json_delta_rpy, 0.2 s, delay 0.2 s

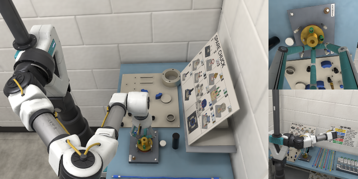R 406 -149 54, 1 9 -100, -79 61 5, 9, tips 0 -11 200, 12 7 199, -7 4 198. Base. Camera 482 -727 1073, -10 64 -76, 99 5 -9

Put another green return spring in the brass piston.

{"arm": {"grip": 0.08, "thumb": {"thumb_x": 0.0, "thumb_y": -2.5, "thumb_z": 0.2}, "index": {"index_x": 1.4, "index_y": 1.1, "index_z": 0.2}, "middle": {"middle_x": -1.6, "middle_y": 1.2, "middle_z": 0.0}}}
